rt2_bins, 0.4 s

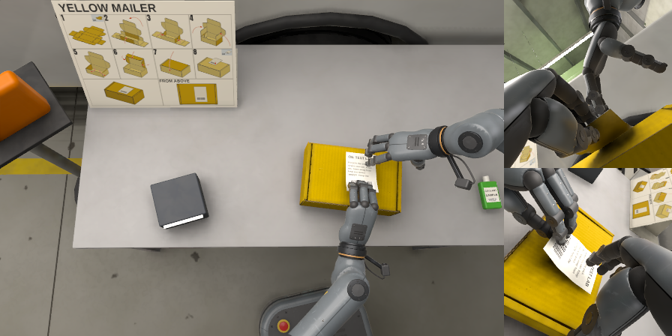R 551 -196 131, -2 -11 -99, 40 91 -11, 96, tips 17 -13 122, 29 106 123, 6 107 125, -18 107 121. L 506 -107 114, 82 -31 -48, -45 17 -88, 0, tips 17 -41 123, 24 -54 124, 6 -53 124, -13 -50 120. Base. Camera 389 205 1014, 24 -7 -97, -22 -98 1

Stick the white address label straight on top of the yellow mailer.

0 129 127 103 126 128 128 0 128 128 128 128 128 128 128 128 128 128 128 128 128 128 127 128 127 128 255 128 128 128 128 128 128 128 128 128 128 128 128 128 128 128
